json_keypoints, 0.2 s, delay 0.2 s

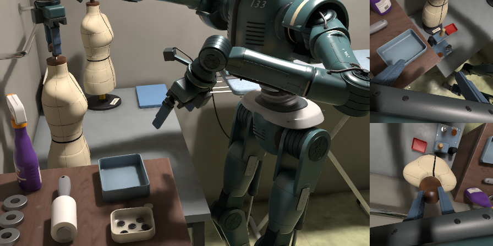R 627 -177 474, 0 1 -100, -7 100 1, 28. L 467 194 377, 20 -54 -82, -94 -35 0, 110. Base. Camera 1001 1165 872, -45 -78 -42, -86 51 -3
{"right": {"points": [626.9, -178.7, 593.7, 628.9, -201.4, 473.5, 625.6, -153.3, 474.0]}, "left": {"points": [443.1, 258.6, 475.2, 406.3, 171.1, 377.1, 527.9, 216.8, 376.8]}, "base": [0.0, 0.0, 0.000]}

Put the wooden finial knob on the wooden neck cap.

{"right": {"points": [627.0, -179.3, 587.1, 627.8, -188.1, 467.0, 626.4, -167.7, 467.2]}, "left": {"points": [443.0, 258.1, 475.4, 406.2, 170.7, 377.3, 527.9, 216.4, 377.0]}, "base": [0.0, -0.3, 0.000]}
